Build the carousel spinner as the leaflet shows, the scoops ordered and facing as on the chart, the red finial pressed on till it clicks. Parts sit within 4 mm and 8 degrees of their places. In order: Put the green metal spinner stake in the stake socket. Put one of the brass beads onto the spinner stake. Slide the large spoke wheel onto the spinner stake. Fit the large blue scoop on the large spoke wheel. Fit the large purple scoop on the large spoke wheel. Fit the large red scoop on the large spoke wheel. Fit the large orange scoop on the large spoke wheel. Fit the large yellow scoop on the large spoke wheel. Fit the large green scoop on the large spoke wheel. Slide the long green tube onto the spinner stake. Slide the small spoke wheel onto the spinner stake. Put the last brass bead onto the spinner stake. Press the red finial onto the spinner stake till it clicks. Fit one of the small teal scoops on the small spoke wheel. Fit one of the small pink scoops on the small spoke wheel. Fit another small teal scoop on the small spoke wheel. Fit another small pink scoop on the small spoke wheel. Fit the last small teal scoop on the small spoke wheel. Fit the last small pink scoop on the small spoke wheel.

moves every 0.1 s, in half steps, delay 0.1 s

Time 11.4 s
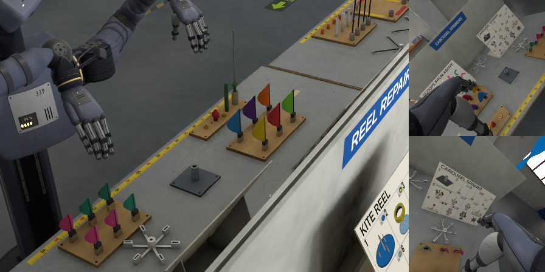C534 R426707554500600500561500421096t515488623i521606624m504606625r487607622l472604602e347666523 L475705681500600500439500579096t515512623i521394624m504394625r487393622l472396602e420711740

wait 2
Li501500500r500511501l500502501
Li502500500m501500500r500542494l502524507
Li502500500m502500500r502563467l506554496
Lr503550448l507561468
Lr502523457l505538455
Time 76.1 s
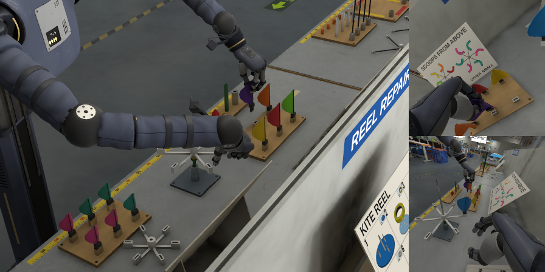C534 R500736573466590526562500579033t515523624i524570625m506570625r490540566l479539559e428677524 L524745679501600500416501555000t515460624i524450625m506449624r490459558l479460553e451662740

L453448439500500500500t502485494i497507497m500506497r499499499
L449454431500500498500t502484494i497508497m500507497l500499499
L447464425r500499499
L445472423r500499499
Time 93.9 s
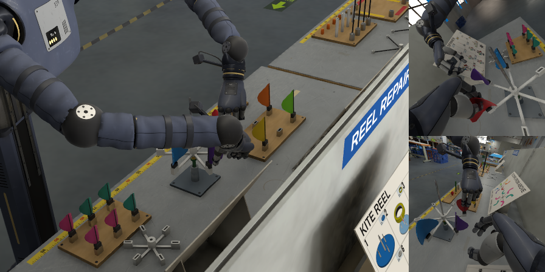C534 R500736573466590526562500579033t515523624i524570625m506570625r490540566l479539559e428677524 L503741615497600498512502599000t516458624i524447625m506448625r490457556l478458551e476668705

Le480548504
Le480548500
Le480546498
Le480546496
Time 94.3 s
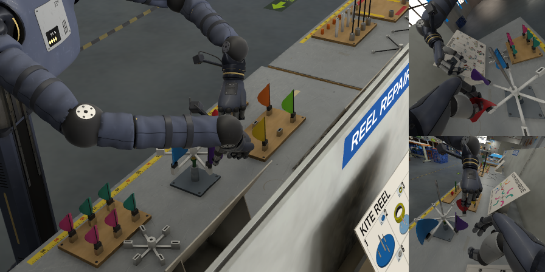C534 R500736573466590526562500579033t515523624i524570625m506570625r490540566l479539559e428677524 L503741615497600498512502599000t516458624i524447625m506448625r490457556l478458551e472678706

Le484534496
hold
hold
hold
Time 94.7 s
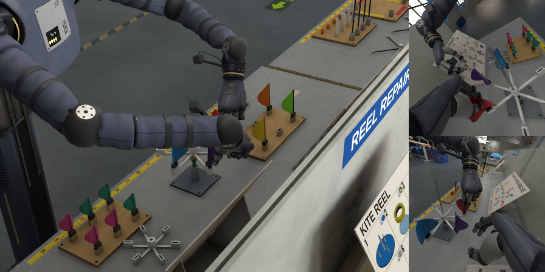C534 R500736573466590526562500579033t515523624i524570625m506570625r490540566l479539559e428677524 L503741615497600498512502599000t516458624i524447625m506448625r490457556l478458551e469685705

Lt500493498i499503499m500504499
L500498500t500499500i500501500m500501500
Lt500501500i500499500m500499500
L500498500t500502500i500497500m500497500
Lt500503499i500496499m500496499
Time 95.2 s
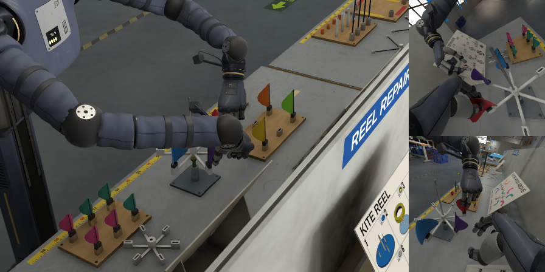C534 R500736573466590526562500579033t515523624i524570625m506570625r490540566l479539559e428677524 L503741614497600498512502599000t516460625i524446626m507447626r490457556l478458551e469685705

Lt500506500i500494500m500493500r500501501l500501501
Lt499510500i500492500m500491500r500502504l500500503
Lt499508500l500501504
Lr500501507l501503504
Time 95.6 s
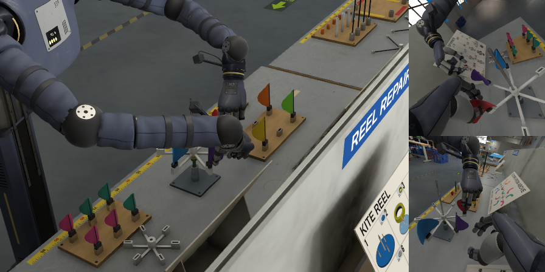C534 R500736573466590526562500579033t515523624i524570625m506570625r490540566l479539559e428677524 L503741614497600498512502599014t515467625i524438625m507438625r490459559l478458553e469685705

Ll501502505
Lr500500504
Lr500500502
L500498500l500500502
L500492500r500500501
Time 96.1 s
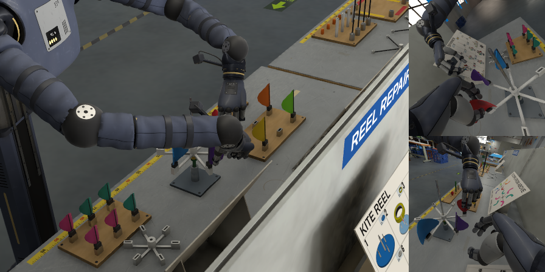C534 R500736573466590526562500579033t515523624i524570625m506570625r490540566l479539559e428677524 L503741614497600498512502599019t515470624i524436625m507436625r490459565l479461558e469685705

L500480500t500498500i500501500m500501500
L500466502t501493498i499503499m499504498r500500499l500500499
L502454506500498500500t500498500i500501500m500501500r500501500l501500500
L506444516500494500500t500501500
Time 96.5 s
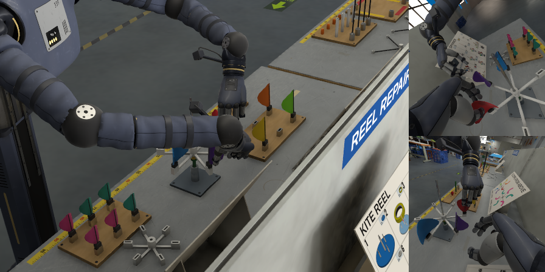C534 R500736573466590526562500579033t515523624i524570625m506570625r490540566l479539559e428677524 L503737615497600498512502599016t515468624i524437625m506438625r490459566l478461560e469683706

L514448534500486500500r500500501
L523464558500478500500
L531480578502472500500
L535498590502470500500
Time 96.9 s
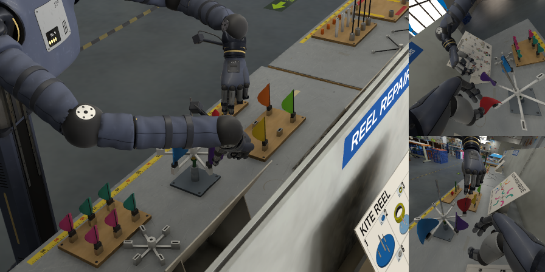C534 R500736573466590526562500579033t515523624i524570625m506570625r490540566l479539559e428677524 L507726622498600498502502600016t515469624i524437625m507438625r490460566l479461560e468678713

L537510594500468500500
L535518590500470500500
L535518588502470500500e469482546
L535522590502468500500e470480542
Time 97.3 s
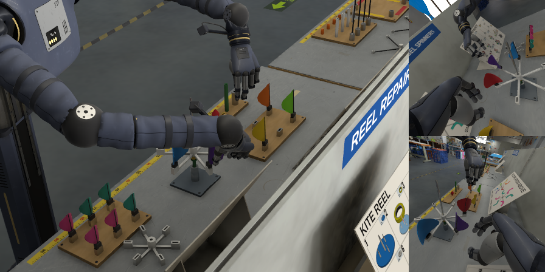C534 R500736573466590526562500579033t515523624i524570625m506570625r490540566l479539559e428677524 L515727641498600498479501598017t515469624i524437625m507438625r490460566l479461560e461675725

L537526594502468500500
L537528596502468498500
L537530596500466498500
L537532596500466500500
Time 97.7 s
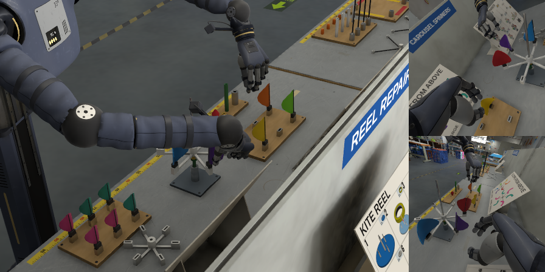C534 R500736573466590526562500579033t515523624i524570625m506570625r490540566l479539559e428677524 L523733661499600499457500590017t515469624i524437625m507438625r490460566l479461560e455672734

L537532594502466500500
L537534594502466498500
L535536592502468498500
L535536586502470500500
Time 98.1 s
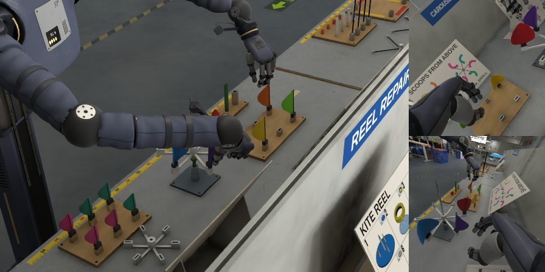C534 R500736573466590526562500579033t515523624i524570625m506570625r490540566l479539559e428677524 L531740681499600499435500576017t515469624i524437625m507438625r490460566l479461560e450671738

L531538578502470500500e500504498
L527542568502474498500e502508496
L521540554502480498500e506514492
L510532530500488500500
